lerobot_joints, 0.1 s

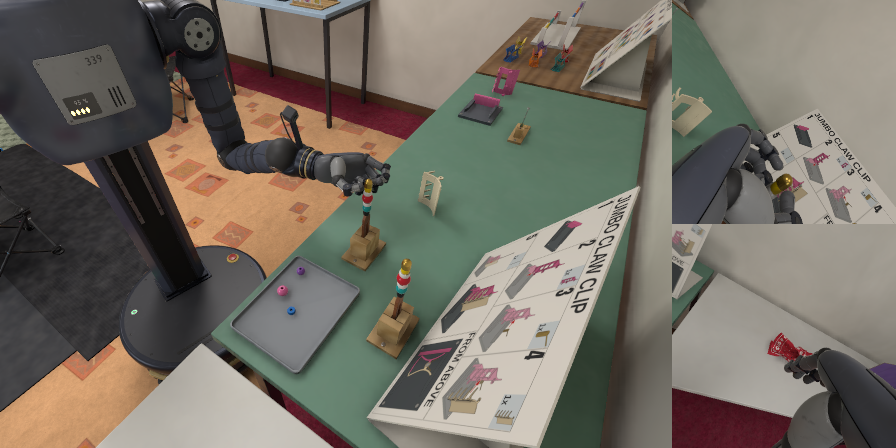R joints 115 67 -77 114 -94 94 -133, 477 -294 384, 0 0 -100, 100 0 0, 96, tips 15 -12 123, 21 106 124, 4 106 125, -13 107 122, -28 104 102. L joints -4 5 3 124 -36 -37 125, 559 308 183, 97 -24 0, -24 -97 -1, 13, tips 17 -27 106, 17 -68 108, 6 -44 74, -10 -40 66, -21 -39 60. Torso joints 636. Base. Camera 903 -51 584, -56 44 -70, 63 77 -1
{"right_j1.pos": 114.6, "right_j2.pos": 66.7, "right_j3.pos": -76.5, "right_j4.pos": 114.0, "right_j5.pos": -93.6, "right_j6.pos": 93.9, "right_j7.pos": -133.3, "right_grip.pos": 100, "right_thumb_x.pos": 15.0, "right_thumb_y.pos": -12.0, "right_thumb_z.pos": 123.1, "right_index_x.pos": 21.1, "right_index_y.pos": 105.6, "right_index_z.pos": 124.2, "right_middle_x.pos": 4.0, "right_middle_y.pos": 106.3, "right_middle_z.pos": 125.3, "right_ring_x.pos": -12.5, "right_ring_y.pos": 106.7, "right_ring_z.pos": 121.6, "right_little_x.pos": -28.1, "right_little_y.pos": 104.4, "right_little_z.pos": 102.2, "left_j1.pos": -4.3, "left_j2.pos": 5.2, "left_j3.pos": 2.7, "left_j4.pos": 124.0, "left_j5.pos": -35.5, "left_j6.pos": -37.4, "left_j7.pos": 124.9, "left_grip.pos": 14, "left_thumb_x.pos": 17.0, "left_thumb_y.pos": -27.2, "left_thumb_z.pos": 106.3, "left_index_x.pos": 17.3, "left_index_y.pos": -67.7, "left_index_z.pos": 107.8, "left_middle_x.pos": 5.7, "left_middle_y.pos": -43.6, "left_middle_z.pos": 74.3, "left_ring_x.pos": -9.5, "left_ring_y.pos": -40.4, "left_ring_z.pos": 65.7, "left_little_x.pos": -21.5, "left_little_y.pos": -39.3, "left_little_z.pos": 59.7, "t1.pos": 635.7, "forward.pos": 0.0, "left.pos": 0.0, "turn_left.pos": 0.0}

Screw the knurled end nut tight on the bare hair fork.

{"right_j1.pos": 114.7, "right_j2.pos": 66.6, "right_j3.pos": -76.5, "right_j4.pos": 114.0, "right_j5.pos": -93.6, "right_j6.pos": 93.9, "right_j7.pos": -133.3, "right_grip.pos": 100, "right_thumb_x.pos": 14.9, "right_thumb_y.pos": -12.0, "right_thumb_z.pos": 123.1, "right_index_x.pos": 21.1, "right_index_y.pos": 105.6, "right_index_z.pos": 124.3, "right_middle_x.pos": 3.9, "right_middle_y.pos": 106.3, "right_middle_z.pos": 125.3, "right_ring_x.pos": -12.6, "right_ring_y.pos": 106.7, "right_ring_z.pos": 121.6, "right_little_x.pos": -28.2, "right_little_y.pos": 104.3, "right_little_z.pos": 102.2, "left_j1.pos": -4.3, "left_j2.pos": 5.2, "left_j3.pos": 2.7, "left_j4.pos": 124.0, "left_j5.pos": -35.4, "left_j6.pos": -37.4, "left_j7.pos": 124.9, "left_grip.pos": 8, "left_thumb_x.pos": 17.0, "left_thumb_y.pos": -30.7, "left_thumb_z.pos": 106.3, "left_index_x.pos": 17.3, "left_index_y.pos": -63.7, "left_index_z.pos": 107.8, "left_middle_x.pos": 5.7, "left_middle_y.pos": -43.7, "left_middle_z.pos": 74.5, "left_ring_x.pos": -9.6, "left_ring_y.pos": -40.9, "left_ring_z.pos": 65.4, "left_little_x.pos": -21.1, "left_little_y.pos": -39.3, "left_little_z.pos": 59.5, "t1.pos": 635.7, "forward.pos": 0.0, "left.pos": 0.0, "turn_left.pos": 0.0}
